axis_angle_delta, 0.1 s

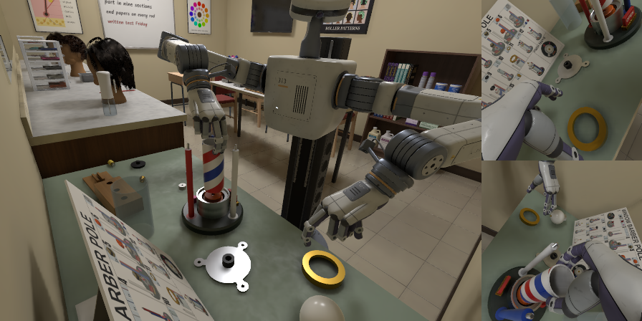R 526 11 226, 0 0 -100, 35 94 0, 49, tips 15 14 125, 24 78 125, 6 78 126, -11 43 56, -22 42 51. L 490 341 107, 0 0 -100, -76 64 0, 96, tips 15 12 123, 24 -105 125, 6 -106 125, -10 -41 66, -22 -39 60. Base. Camera 932 446 470, -69 -58 -44, -66 75 5

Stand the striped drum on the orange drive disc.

right position: 0.0 0.0 -1.3; rotation: 0.34 -0.83 -0.44 0.1; gripper: 3.4; thumb: 0.1 1.2 -0.1; index: 0.0 -0.6 0.0; middle: 0.0 -0.7 -0.1; ring: 0.0 -0.1 0.0; little: 0.1 -0.1 0.0
left position: 0.0 0.0 0.0; thumb: 0.0 0.0 0.0; index: 0.0 0.0 0.0; ring: 0.0 0.0 0.0; little: 0.0 0.0 0.0
